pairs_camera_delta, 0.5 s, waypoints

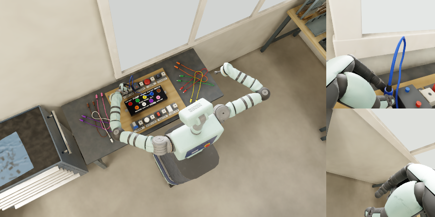R 480 -290 1878, 18 38 91, 20 -92 34, 11, tips 13 23 104, 13 56 105, 5 37 63. L -273 -175 1941, 62 -7 78, 45 85 -28, 2, tips 13 -28 104, 13 -49 106, 6 -38 52. Base. Camera 2694, 7 -33 -94

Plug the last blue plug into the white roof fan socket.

R: position x=+0 y=+0 z=+0 rotation rx=-0.1 ry=+0.0 rz=+0.0 grip=-1 thumb thumb_x=+0 thumb_y=+0 thumb_z=+0 index index_x=+0 index_y=+0 index_z=+0 middle middle_x=+0 middle_y=+0 middle_z=+0 | L: position x=-2 y=+7 z=+19 rotation rx=+0.0 ry=-0.1 rz=+0.0 grip=-2 thumb thumb_x=+1 thumb_y=-10 thumb_z=-3 index index_x=+1 index_y=+11 index_z=-4 middle middle_x=+0 middle_y=+0 middle_z=+0 | base forward=+0 left=+0 turn_left=+0.0
